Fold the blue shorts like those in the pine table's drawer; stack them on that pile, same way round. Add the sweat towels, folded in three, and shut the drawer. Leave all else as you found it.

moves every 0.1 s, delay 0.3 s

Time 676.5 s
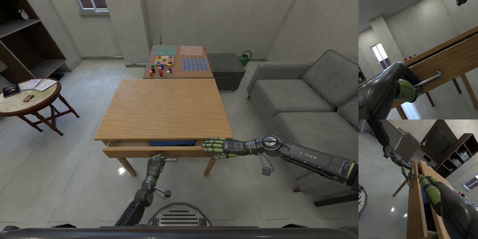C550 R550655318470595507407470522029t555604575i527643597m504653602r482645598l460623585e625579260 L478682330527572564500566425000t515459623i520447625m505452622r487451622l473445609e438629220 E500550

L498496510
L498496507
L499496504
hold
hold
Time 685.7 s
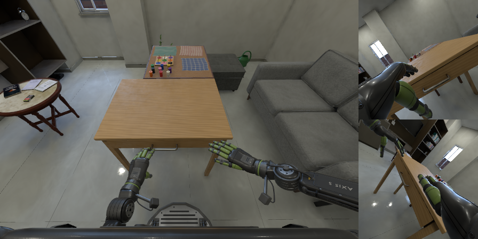C550 R551647306473593524430464562029t555604575i527643597m504653602r482645598l460623585e631569243 L463650309516584552495553415096t515512623i521394624m504394625r487393622l472397603e446616190 E500550

R499498499500501500500 L495497497e491498498
R499499500500501500500 Le497500499
hold
hold
R499499501
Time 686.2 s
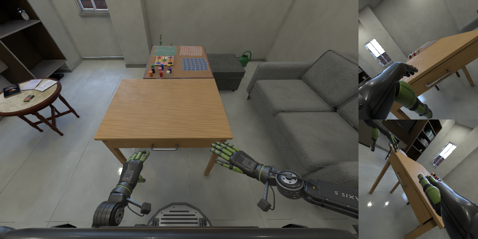C550 R551645304473593526434463565029t555604575i527643597m504653602r482645598l460623585e632568241 L461648306514586549493550414096t515512623i521394624m504394625r487393622l472397603e442613187 E500550

hold
L498501501
hold
hold
L499500501
hold
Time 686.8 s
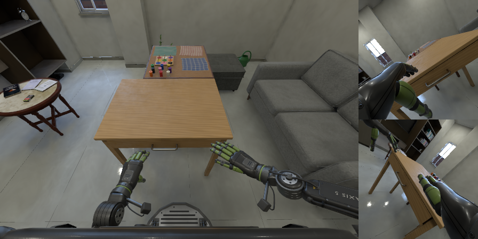C550 R551645304473593526434462565029t555604575i527643597m504653602r482645598l460623585e632568241 L460648306514586549493550414096t515512623i521394624m504394625r487393622l472397603e442614187 E500550

hold
Rt501500500i500500501
Rt513490505i499495506m500497503
Rt523464522i497483517m500486512r501493506l501498502
Rt511435539i496475521m500473518r503484514l503496505
Rt474415544i496469520m500469517r504472519l507490511
Rt444420528m500471511r504471516l510482516
Rt451452510m500480505l508487511
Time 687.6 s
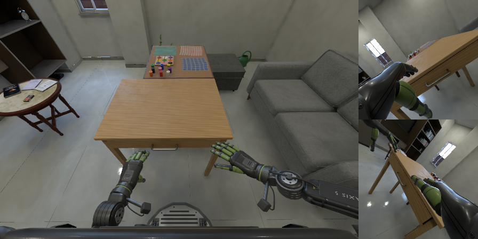C550 R551645304473593526434462565056t576556606i523623616m504632618r484633608l463620589e632568241 L460648306514586549493550414096t515512623i521394624m504394625r487393622l472397603e441614187 E500550

Rt474473498r501490504
Rt488489497l501498501
Rt493495498
hold
hold
